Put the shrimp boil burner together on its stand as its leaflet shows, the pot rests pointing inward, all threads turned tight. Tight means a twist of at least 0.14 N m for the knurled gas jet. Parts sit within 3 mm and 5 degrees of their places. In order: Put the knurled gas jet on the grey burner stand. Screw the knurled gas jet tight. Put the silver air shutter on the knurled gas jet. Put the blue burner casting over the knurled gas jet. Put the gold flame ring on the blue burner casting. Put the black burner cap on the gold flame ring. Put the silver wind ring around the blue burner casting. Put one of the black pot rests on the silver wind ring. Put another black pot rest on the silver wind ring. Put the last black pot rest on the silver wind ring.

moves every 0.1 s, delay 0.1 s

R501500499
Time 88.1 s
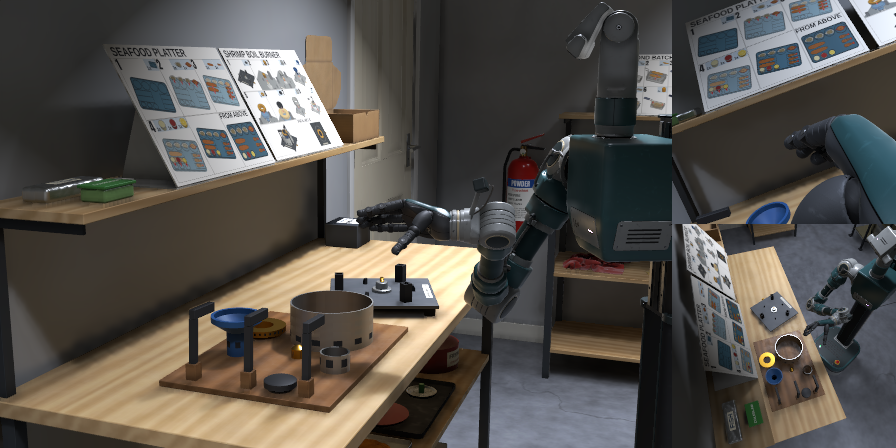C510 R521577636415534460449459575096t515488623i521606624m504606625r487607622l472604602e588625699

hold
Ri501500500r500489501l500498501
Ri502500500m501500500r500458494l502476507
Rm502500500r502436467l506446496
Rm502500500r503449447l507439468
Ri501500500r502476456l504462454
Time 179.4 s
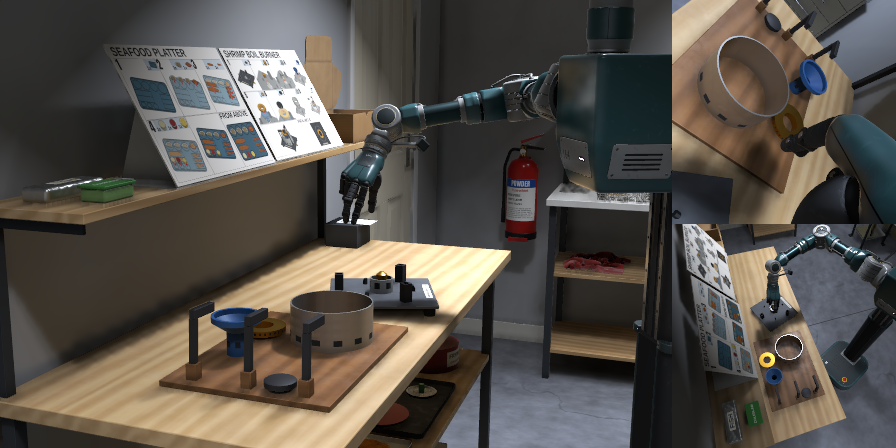C510 R514583720486598511457504410096t515488623i523601626m507606625r490541566l479539560e609518730

R488508458493494496500
R491509461493495496500
R495509466493496496500
R497508471494497497500
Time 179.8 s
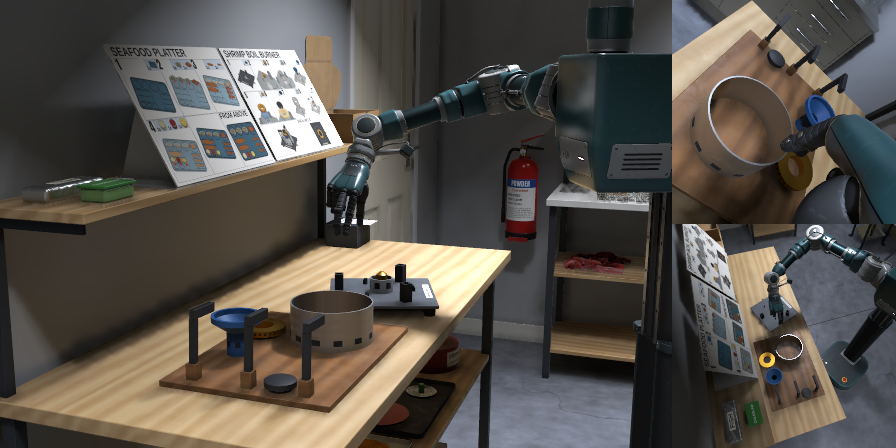C510 R509587702493600500465498406096t515488623i523601626m507606625r490541566l479539560e596513729

R498507477496498498500
R500504485497498498500
R501501493
R501499497
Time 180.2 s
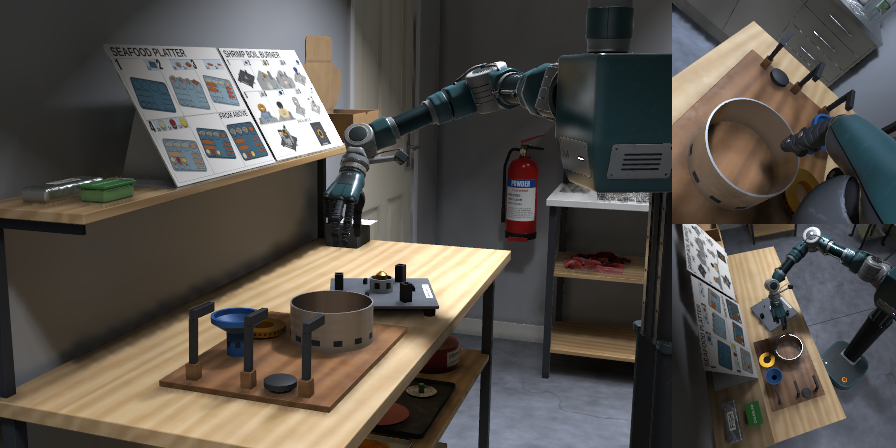C510 R508590694497600494468493406096t515488623i523601626m507606625r490541566l479539560e589512728

hold
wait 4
R502500499
Re504507501
hold
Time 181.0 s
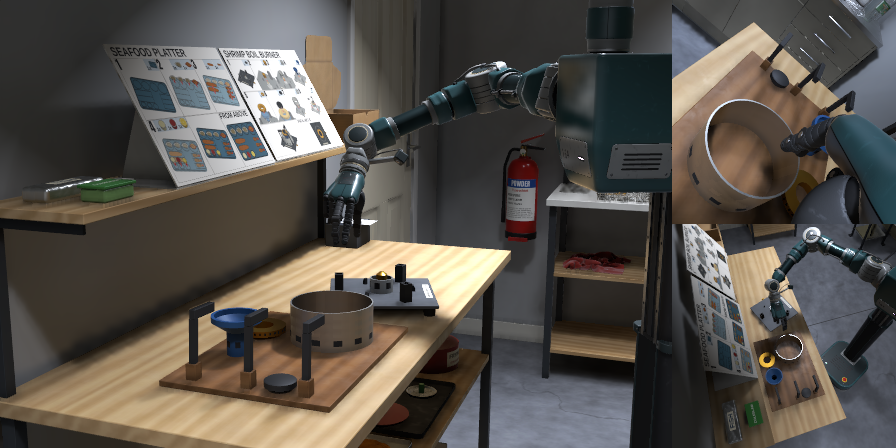C510 R508590694497600494468493406096t515488623i523601626m507606625r490541566l479539560e589512728

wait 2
R499498498501500501500
R496497498502499501500
R491495496504497501500
R486493495505496502500e486499497
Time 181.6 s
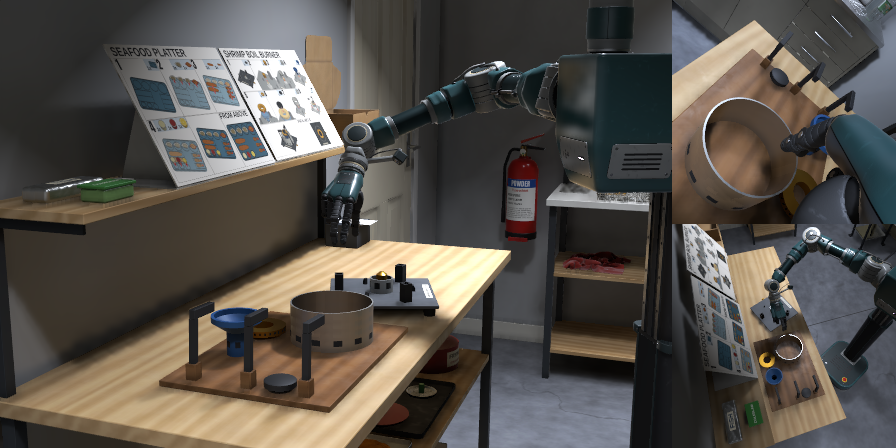C510 R506590694496600496469495405096t515488623i523601626m507606625r490541566l479539560e588512727

R481491492506496503500e483501496
R479490491507495503500e481500494
R475489487508494503500e476501492
R471488483508494504500e474504490
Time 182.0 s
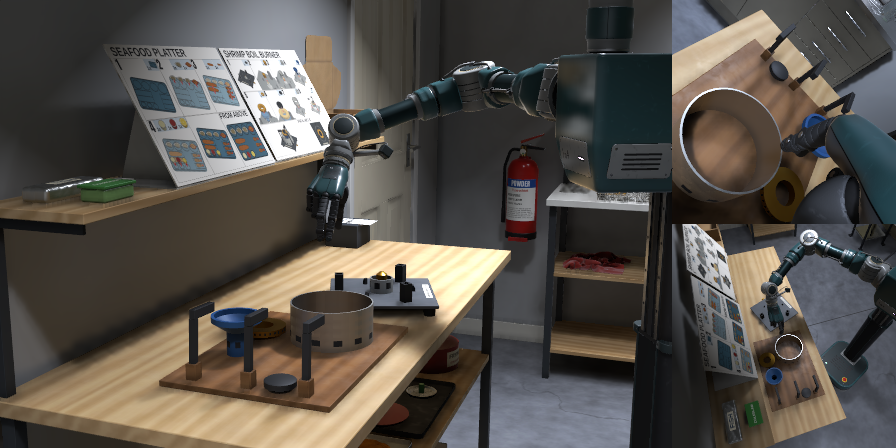C510 R497586691492600505476503403096t515488623i523601626m507606625r490541566l479539560e581511725

R468488479508495505500e473506489
R467488474508495506500
R466488470507495507500
R465488467506496507500
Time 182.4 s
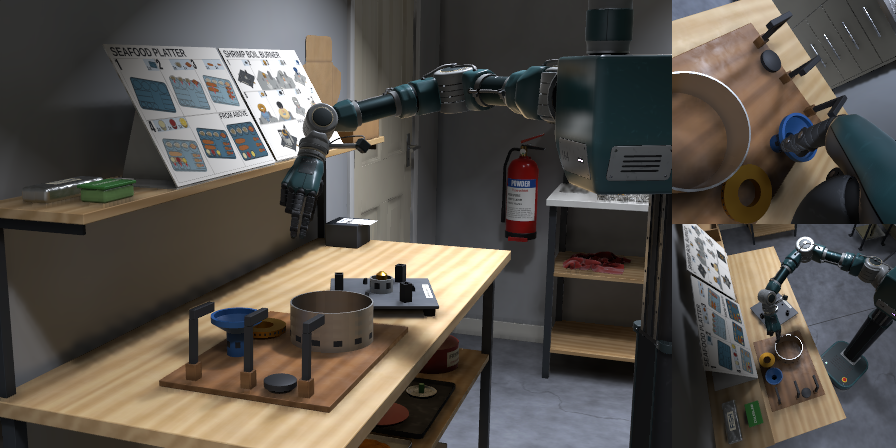C510 R482581682484598515483513402096t515488623i523601626m507606625r490541566l479539560e569512720

R465489464504498507500
R467490462503499507500
R470493462501501507500
R472495462499502506500
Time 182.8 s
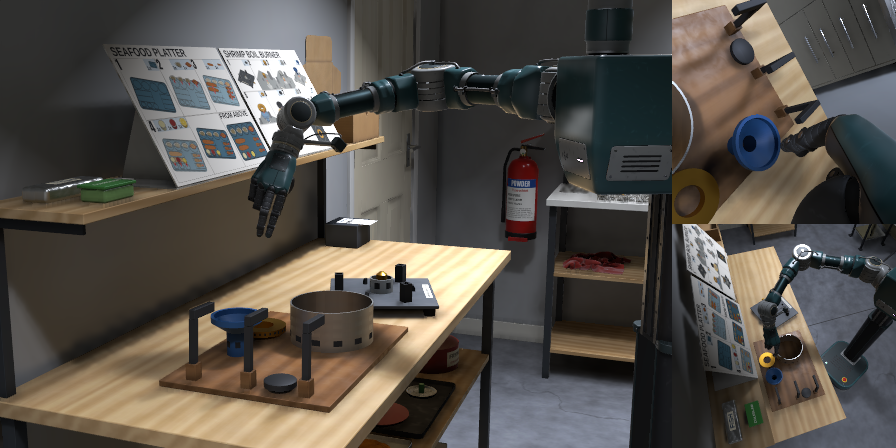C510 R466577666474595520485517403096t515488623i523601626m507606625r490541566l479539560e555511711

R476498464497504505500
R479501468496506504500
R482505473495508503500
R486509476494509501500
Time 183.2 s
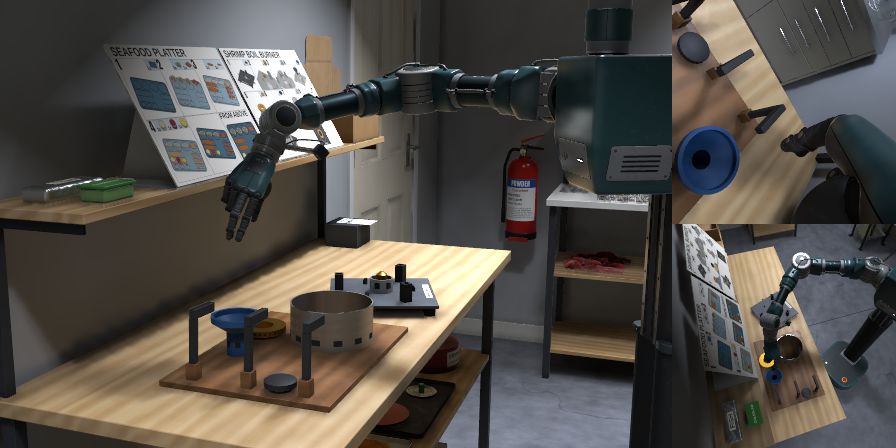C510 R455577652470594518477511403096t515488623i523601626m507606625r490541566l479539560e546512702

R490513481493510499500
R492516485493511498500
R496519489493511497500e500548493
R499521493494511496500e512604482
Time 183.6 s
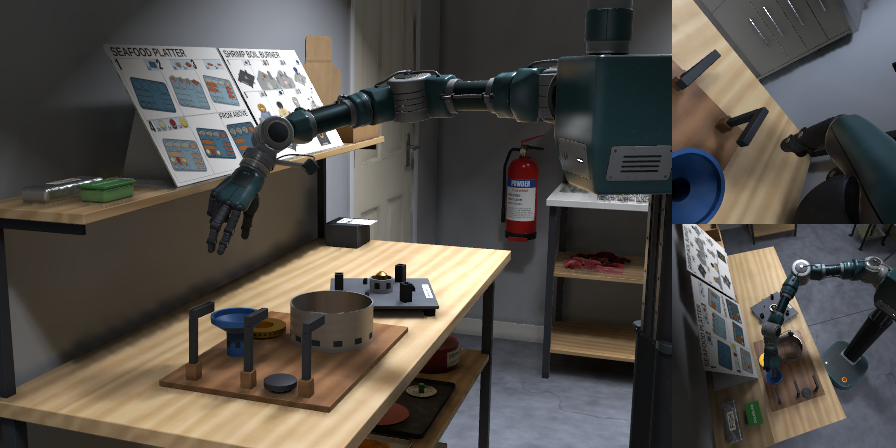C510 R450583644474596513462502407096t515488623i523601626m507606625r490541566l479539560e542516696

R501526499494513495500e519639448
R502532505493516493500e519625437
R505540516493520490500e521602442
R510548525493522488500e522579453
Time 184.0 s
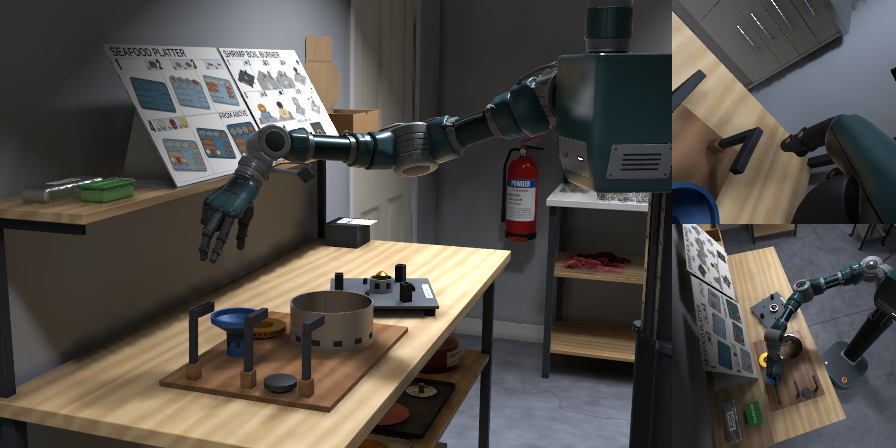C510 R449586635476597508459497409096t515488623i523601626m507606625r490541566l479539560e542543688

R513546524494518489500e519553467
R510528511497510493500e510524482
R503505500
R501499497500501500500
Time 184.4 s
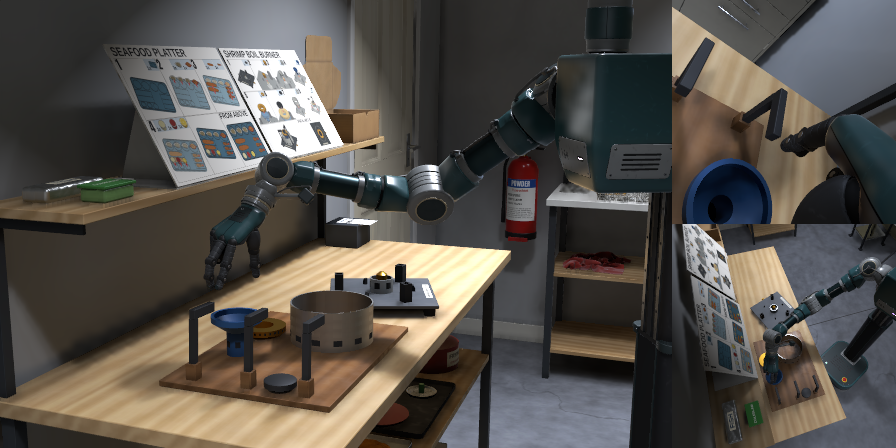C510 R453601642490599504441497419096t515488623i523601626m507606625r490541566l479539560e549565675

hold
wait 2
R501499499
R501500499
R501509498
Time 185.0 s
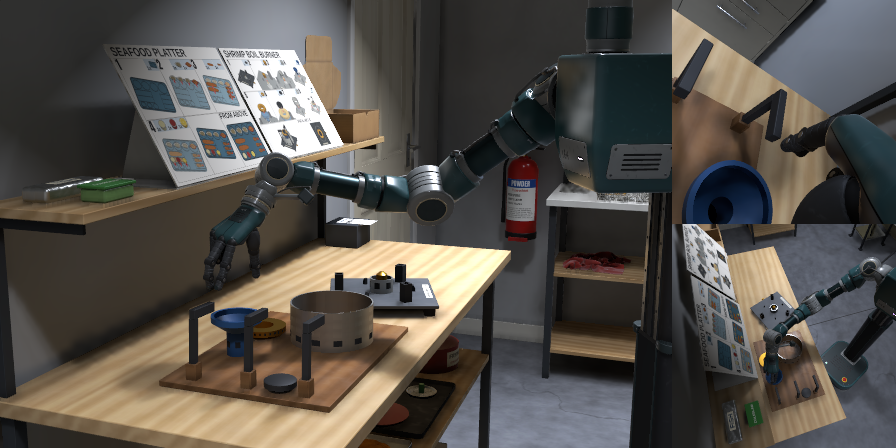C510 R453601641490599504441497420096t515488623i523601626m507606625r490541566l479539560e549565675

R502519498
R503526498
R502527497500500500500
R502525497
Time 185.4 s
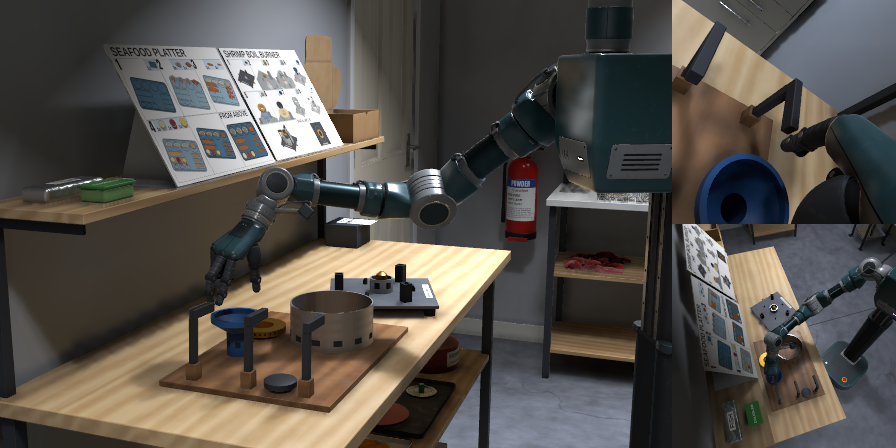C510 R453610641490599504441497420096t515488623i523601626m507606625r490541566l479539560e550567673

R502519498
R502515499
R501512499501500500500
R501507499
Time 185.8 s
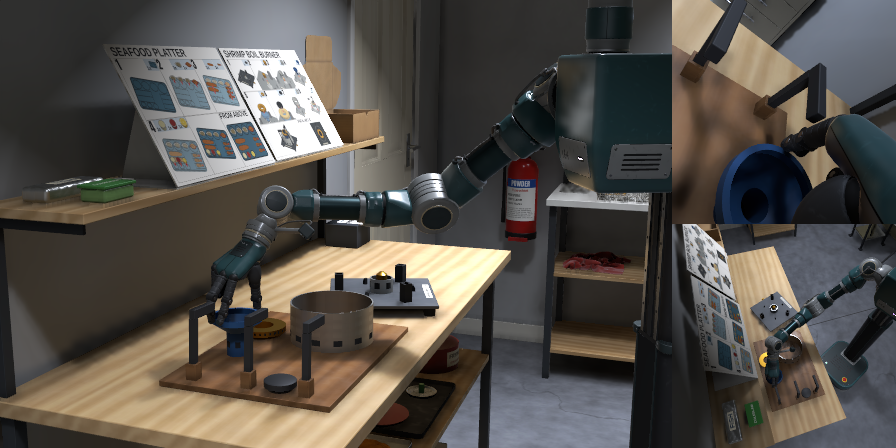C510 R454618641491599504441498419096t515488623i523602625m507606625r490541566l479539560e551569671

Ri501504499
R502501500500500500500
Ri500501500m500494500
hold
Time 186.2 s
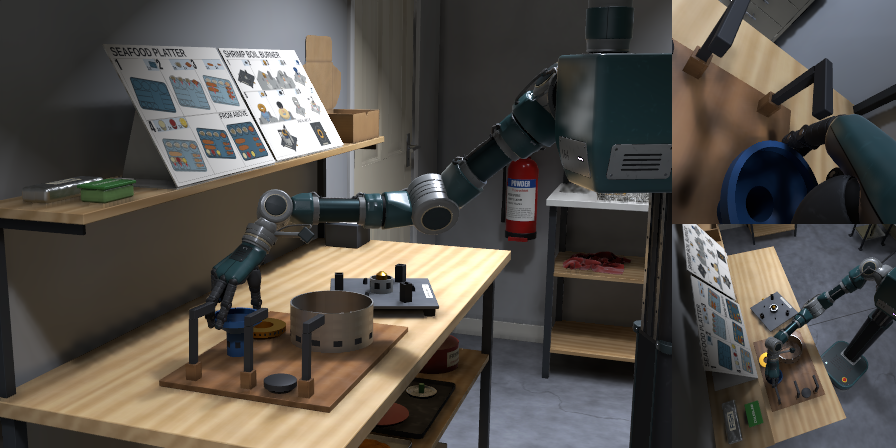C510 R454620641491600504441498419096t515487623i524606624m507606625r490541566l479539560e551569670

Rm500494500
Rt500505502i500498501m500498501
Rt500518504i500492502m500491501r500500498l500501498
Rt500531505i499486504m500485501r500500497l501500497
Rt501535504i499484504m500482500l501500497
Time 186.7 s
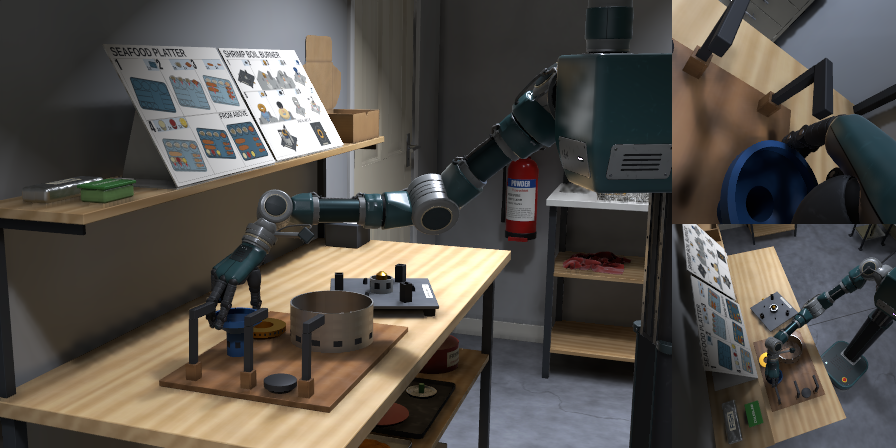C510 R453620641491599504441498419096t515490624i524604625m506602625r490541566l479539559e551569670

Rt501537503i499482504m500480499r500500497l501501497
Rr500500497l501500497
Rt501536503l500500498
Rm500480499r500500497l500500498
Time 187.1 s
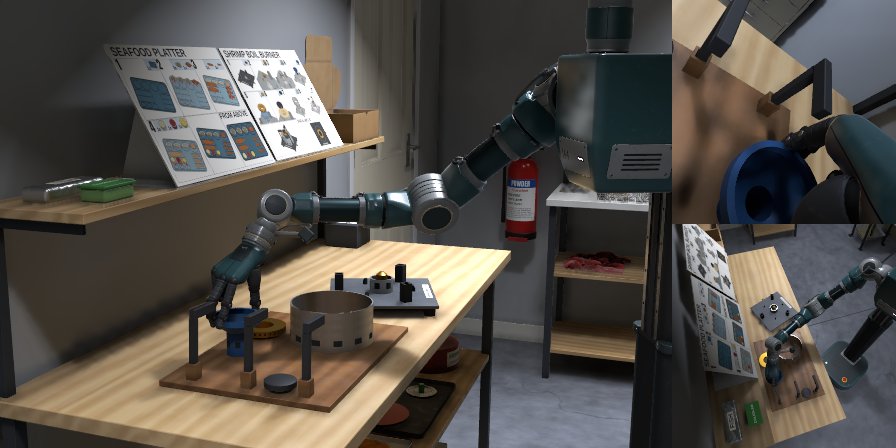C510 R454620641491600504441498420095t515491624i524603625m506600626r490541562l479540555e551569670

hold
R502497499r500500497l500501498
R502492499
R501485499r499501498l500501498
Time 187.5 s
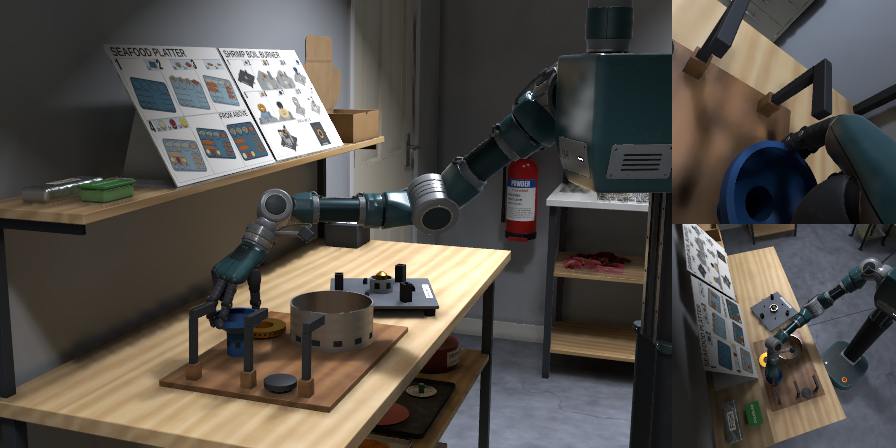C510 R454620641491600504441498419095t515492624i524603625m506600626r491540559l479540553e551569671

R501477499
R501478499
R501485499i498482503r500501499l500501499
hold
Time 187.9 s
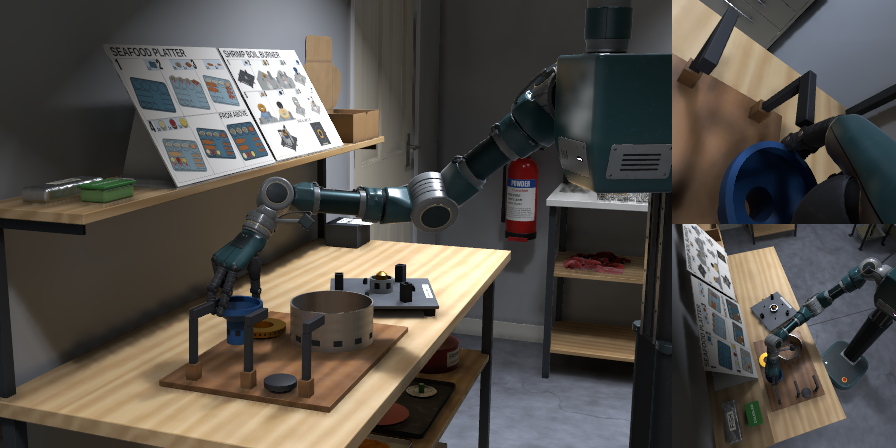C510 R454613641491600504441498420095t515491624i524602625m506600626r490541557l478541551e551568672

hold
Rr500501499
R503491500
R505480502500501500500
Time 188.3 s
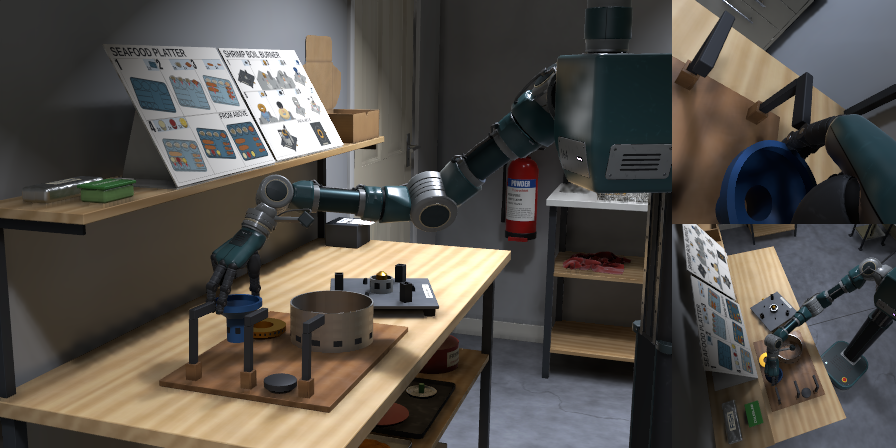C510 R454612641491600504441498419094t515492624i524601626m506600626r490542556l478542551e551568672

R510470509500504500500
R517465519500508500500
R524467529500511500500
R528473534500513500500
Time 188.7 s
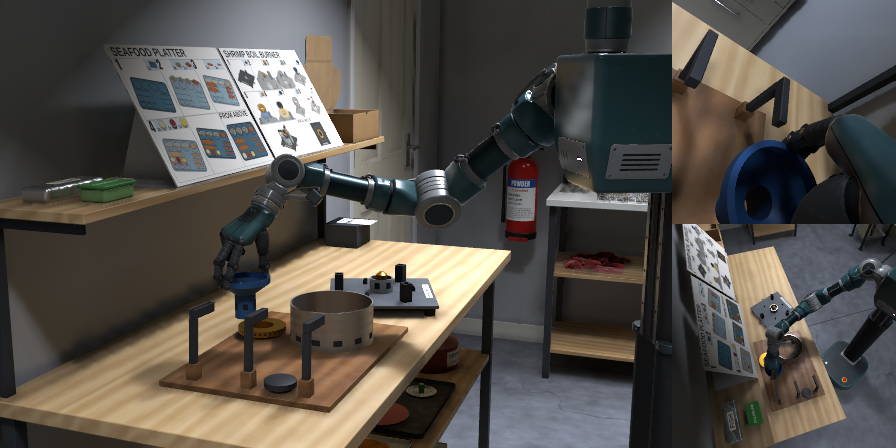C510 R458600647491599505434498425094t515492624i524602626m506600626r490543556l478542550e554568679

R530480537500514500500
R531485538500514500500
R532489539501515500500
R532491539501515500500
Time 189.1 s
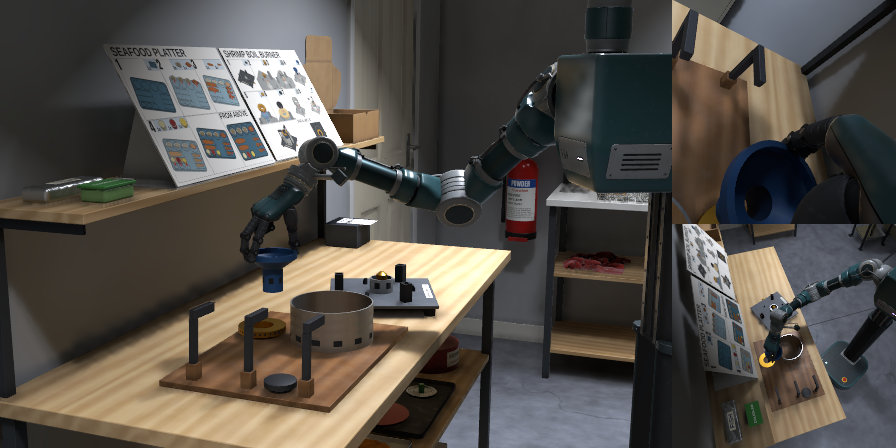C510 R471593664492599507420497440094t515492624i524602626m506600626r490543556l478542550e567570692

R532493540500515499500
R532495540500515499500e535500519
R532496540501515500500
R532497539501515500500
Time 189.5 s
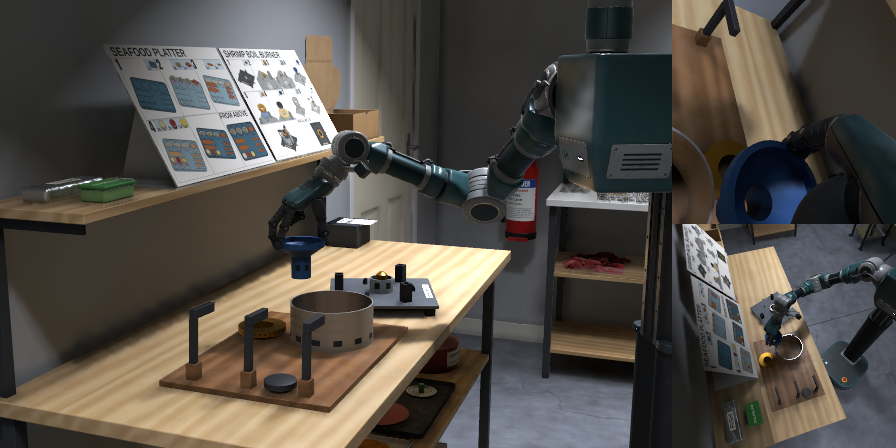C510 R485591682494599509408498460094t515492624i524601626m506600626r490543556l478542550e583570702

R531498540500515500500
R531500540500515499500
R531501540501515499500
R531501540501516500500
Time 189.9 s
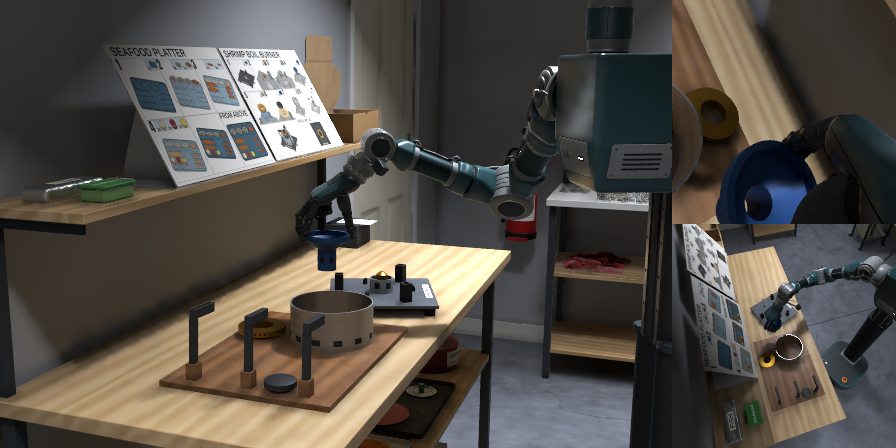C510 R498591700496599510402498482094t515492624i524601626m506600626r490543556l478542550e599569708

R532502540501516500500
R532503540501515499500
R531504540501515499500
R530505540501515500500
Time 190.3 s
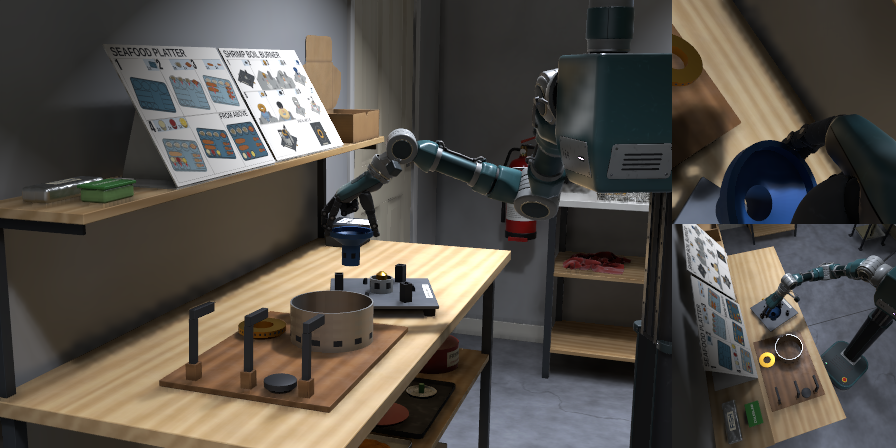C510 R512593719499599511400498506094t515492624i523601626m506600626r490543556l478542550e613569709

R530506539501515500500
R530507538500514499500
R526508533500512499500
R519508524501509500500
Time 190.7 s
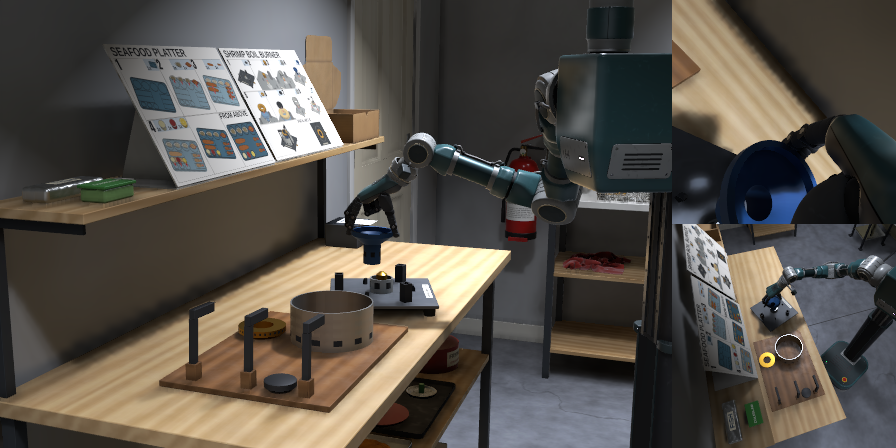C510 R524597736502599511404498527094t515492624i523601626m506600626r490543556l478542550e623571706

R512505514501506500500
hold
R501498499t500535503m500479499
hold
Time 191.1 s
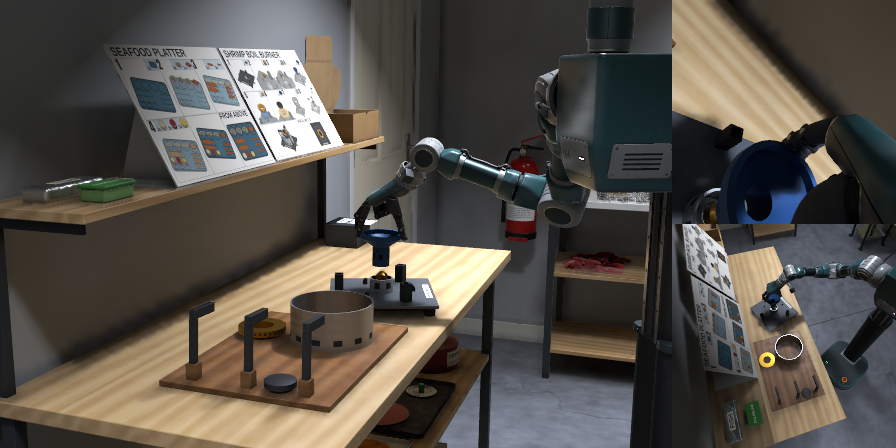C510 R529600742502599512406498534094t515492624i523601626m506600626r490543556l478542550e626572704

hold
R501497499
hold
hold
R501497499
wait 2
R502505497
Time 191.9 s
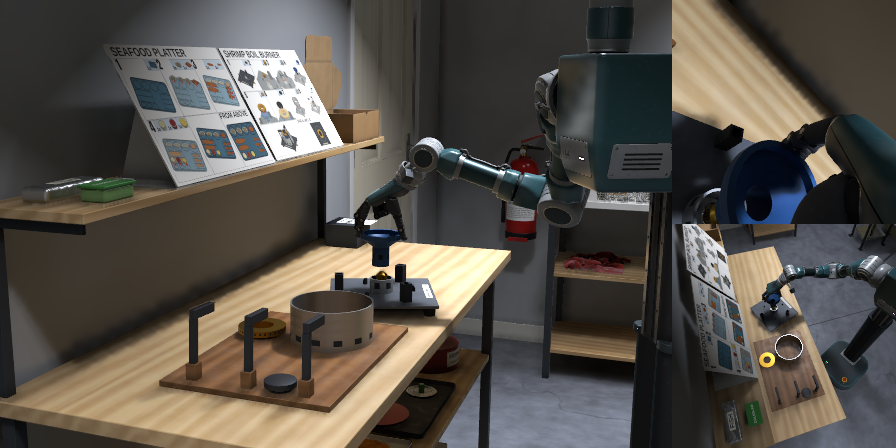C510 R528600742503599512406498534094t515492624i523601626m506600626r490543556l478542550e626572704

R503514496501500499500
R503520496
R501519498
R501516499
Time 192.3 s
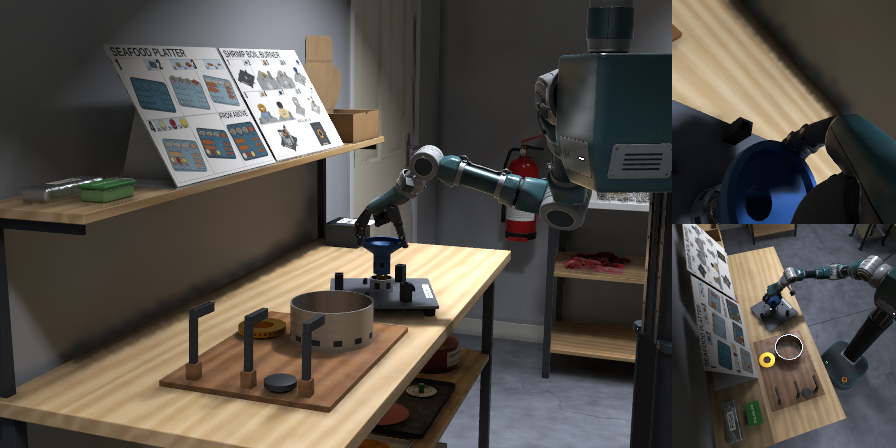C510 R529606741504599513406499534094t515491624i523601626m506600626r490543556l478542550e627574702

R501511499
R501508498t499534503
R501506499
R501502499
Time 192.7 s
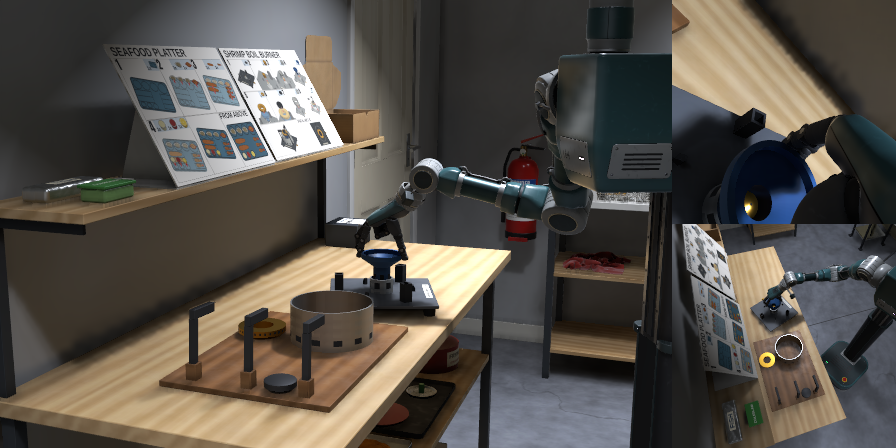C510 R529612741504599513406499534094t515491624i523601626m506600626r490543556l478542550e627575700

hold
hold
R501499499t499517503i499492502m500490500
Rt499500500i500499500m500499500
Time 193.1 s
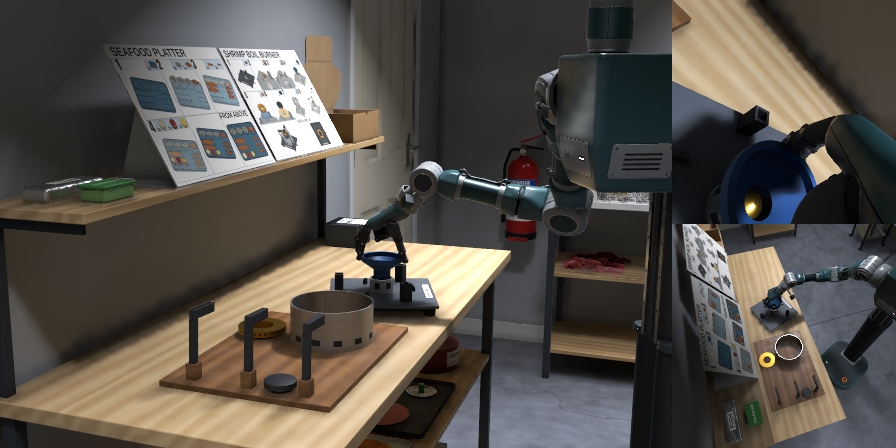C510 R529614741504599513406499534094t515491624i523601626m506600626r490543556l478542550e627576700

R501498499t500499500i500501500m500501500
R501498499500499500500t500499500i500501500m500502500
Rt500499500i500502500m500502500
Ri500502499m500503500
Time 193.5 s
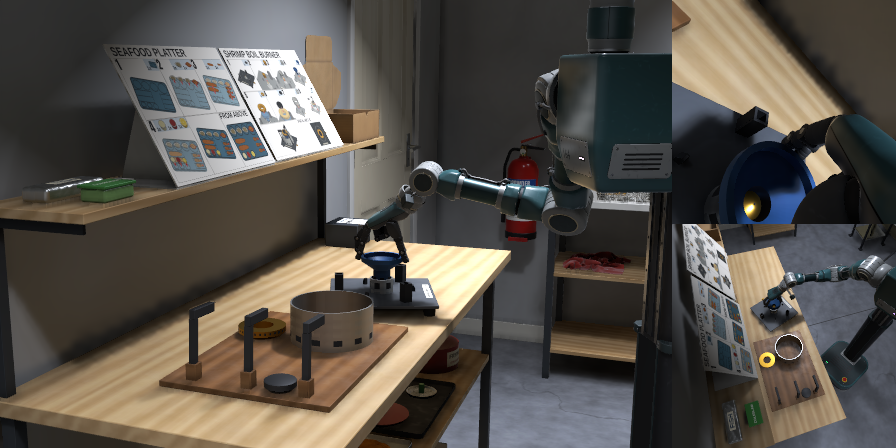C510 R529613741503599513406499533096t515489623i524604625m506602626r490543556l478542550e627576700

Rt500499499
hold
Rt500499500
Ri500503499
